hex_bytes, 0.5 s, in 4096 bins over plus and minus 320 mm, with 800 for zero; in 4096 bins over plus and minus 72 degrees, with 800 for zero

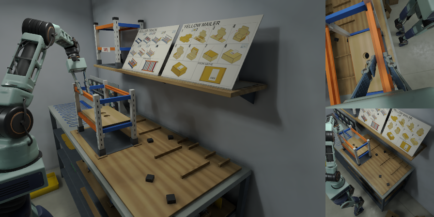R -446 238 1067, 30 91 -29, -78 6 -63, 23. Base. Camera 568, 0 30 95, 100 -1 0

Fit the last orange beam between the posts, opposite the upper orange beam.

7ED80082D7FF805801E91800800800
